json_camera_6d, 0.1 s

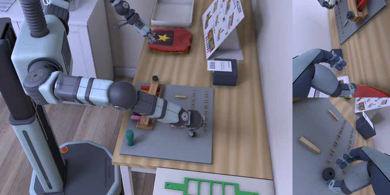R 195 133 1379, 3 70 71, 39 -66 64, 36, tips 13 15 104, 20 64 105, 5 63 105, -8 34 56. L 16 -292 1658, 46 37 81, -57 -57 59, 40, tips 13 -13 104, 20 -66 106, 5 -66 105, -8 -34 55. Base. Camera 1908, -4 -70 -71
{"right": {"position": [0.195, 0.133, 1.379], "rotation": [-0.922, -0.255, 0.293, 0.387, -0.663, 0.641], "gripper": 0.036, "thumb": [0.013, 0.015, 0.104], "index": [0.020, 0.064, 0.105], "middle": [0.005, 0.063, 0.105], "ring": [-0.008, 0.034, 0.056]}, "left": {"position": [0.016, -0.292, 1.658], "rotation": [-0.679, 0.732, 0.054, -0.571, -0.573, 0.589], "gripper": 0.040, "thumb": [0.013, -0.013, 0.104], "index": [0.020, -0.066, 0.106], "middle": [0.005, -0.066, 0.105], "ring": [-0.008, -0.034, 0.055]}, "base": [0.000, 0.000, 0.000]}

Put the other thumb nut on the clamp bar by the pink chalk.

{"right": {"position": [0.195, 0.136, 1.382], "rotation": [-0.922, -0.255, 0.292, 0.387, -0.663, 0.641], "gripper": 0.036, "thumb": [0.013, 0.015, 0.104], "index": [0.020, 0.064, 0.105], "middle": [0.005, 0.063, 0.105], "ring": [-0.008, 0.034, 0.056]}, "left": {"position": [0.016, -0.292, 1.658], "rotation": [-0.679, 0.732, 0.054, -0.571, -0.572, 0.589], "gripper": 0.040, "thumb": [0.013, -0.012, 0.104], "index": [0.020, -0.066, 0.106], "middle": [0.005, -0.065, 0.105], "ring": [-0.008, -0.034, 0.055]}, "base": [0.000, 0.000, 0.000]}
